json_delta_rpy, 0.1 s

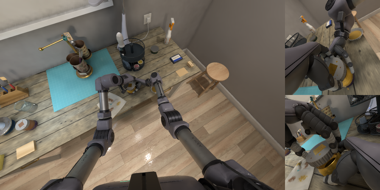R 557 62 42, -47 76 -44, 85 52 -2, 65, tips 13 8 124, 24 87 125, 5 89 125, -12 43 55, -28 40 51. L 553 62 101, 0 0 -100, -68 73 0, 67, tips 15 -6 124, 24 -87 125, 5 -89 125, -12 -43 56, -28 -40 51. Base. Camera 216 -5 754, 36 -3 -93, -8 -100 0

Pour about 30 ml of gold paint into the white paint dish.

{"right": {"position": {"x": 0.9, "y": -0.9, "z": 0.7}, "rotation": {"roll": 0.0, "pitch": 0.1, "yaw": -0.5}, "grip": 0.53}, "left": {"position": {"x": -0.3, "y": 0.0, "z": 8.8}, "grip": 0.54}}
